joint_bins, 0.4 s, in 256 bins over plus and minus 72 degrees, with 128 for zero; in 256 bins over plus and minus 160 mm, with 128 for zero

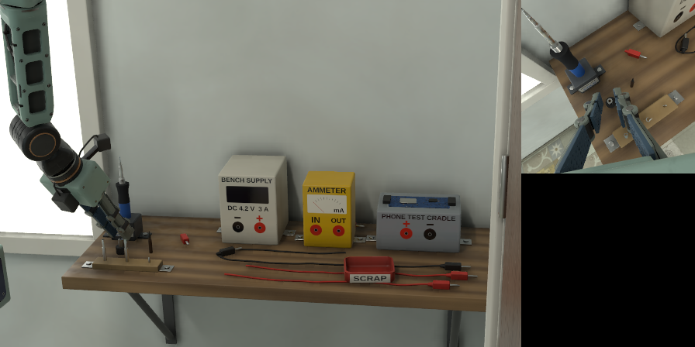R joints 6 48 13 119 -138 30 -29, 591 -5 53, 57 -17 -80, -27 -96 1, 23. Torso joints 413. Base. Camera -754 -712 664, 90 28 -33, 29 -96 -4

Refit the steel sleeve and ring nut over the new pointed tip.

129 132 129 127 125 131 130 43 128 128 128 128
